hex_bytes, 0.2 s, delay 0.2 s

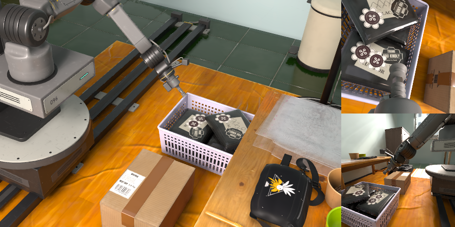R 97 969 1337, 66 67 -34, -2 -43 -90, 40. Camera 1253, 3 62 78, 100 -4 0

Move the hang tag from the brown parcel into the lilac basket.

done
